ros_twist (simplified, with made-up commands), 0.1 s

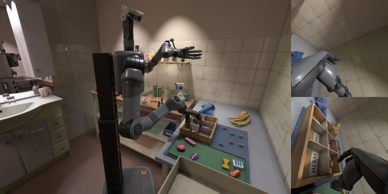R 453 -188 101, 21 -44 -87, 98 14 17, 40, tips 17 8 124, 27 85 125, 6 44 75, -13 40 66. L 532 66 568, 59 -79 14, -79 -54 30, 96, tips 17 13 122, 29 -106 123, 6 -107 125, -18 -107 121. Base. Camera 32 -875 552, 13 94 -32, 99 -14 -1

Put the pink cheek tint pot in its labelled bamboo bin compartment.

right_twist: {linear: {x: -0.128, y: -0.090, z: -0.015}, angular: {x: -0.13, y: -0.03, z: -0.70}}
right_gripper: {position: 0.040}
right_thumb: {thumb_x: 0.000, thumb_y: 0.000, thumb_z: 0.000}
right_index: {index_x: 0.000, index_y: 0.000, index_z: 0.000}
right_middle: {middle_x: 0.000, middle_y: 0.000, middle_z: 0.000}
right_ring: {ring_x: 0.000, ring_y: 0.000, ring_z: 0.000}
left_twist: {linear: {x: 0.000, y: 0.000, z: 0.000}, angular: {x: 0.00, y: 0.00, z: 0.00}}
left_gripper: {position: 0.096}
left_thumb: {thumb_x: 0.000, thumb_y: 0.000, thumb_z: 0.000}
left_index: {index_x: 0.000, index_y: 0.000, index_z: 0.000}
left_middle: {middle_x: 0.000, middle_y: 0.000, middle_z: 0.000}
left_ring: {ring_x: 0.000, ring_y: 0.000, ring_z: 0.000}
cmd_vel: {linear: {x: 0.000, y: 0.000}, angular: {z: 0.00}}
